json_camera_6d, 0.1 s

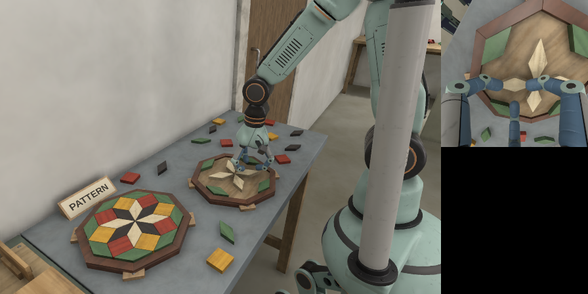R 87 63 871, -6 87 49, -94 -21 26, 41, tips 0 -29 132, 24 14 133, -25 14 133. Base. Camera 525, 3 -87 -49
{"arm": {"position": [0.087, 0.063, 0.871], "rotation": [-0.326, 0.449, -0.832, -0.944, -0.206, 0.259], "gripper": 0.041, "thumb": [0.000, -0.029, 0.132], "index": [0.024, 0.014, 0.133], "middle": [-0.025, 0.014, 0.133]}, "base": [0.000, 0.000, 0.000]}

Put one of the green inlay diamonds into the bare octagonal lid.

{"arm": {"position": [0.088, 0.061, 0.874], "rotation": [-0.322, 0.450, -0.833, -0.945, -0.204, 0.255], "gripper": 0.047, "thumb": [0.000, -0.032, 0.132], "index": [0.027, 0.016, 0.133], "middle": [-0.028, 0.016, 0.133]}, "base": [0.000, 0.000, 0.000]}
